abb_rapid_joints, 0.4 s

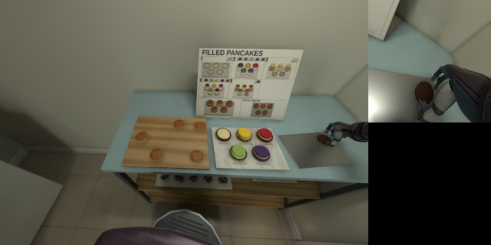R joints 79 61 -96 59 82 -38 18, 591 -469 19, 0 1 -100, 97 -24 0, 35, tips 13 7 93, 13 72 94, 5 37 62, -9 33 55, -18 33 50. Torso joints 641. Base. Camera 124 18 507, 61 18 -77, 28 -96 0
MoveAbsJ [79.2,60.8,-95.5,58.7,82.4,-38.4,18.0], vmax, fine, tool0;
g_MoveTo 34.9;
Set_thumb [12.9,6.9,93.3];
Set_index [12.9,72.3,94.2];
Set_middle [5.3,36.5,62.2];
Set_ring [-8.5,33.3,55.2];
Set_little [-18.1,32.8,49.8];
Set_torso [641.3];
Set_base [0.0,0.0,0.0];

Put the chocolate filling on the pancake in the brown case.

MoveAbsJ [78.0,60.4,-95.5,58.0,82.4,-37.2,17.9], vmax, fine, tool0;
g_MoveTo 28.6;
Set_thumb [12.9,10.4,92.3];
Set_index [12.9,68.8,94.1];
Set_ring [-8.7,33.5,54.8];
Set_little [-17.9,32.8,49.8];
Set_base [0.0,-0.2,0.0];
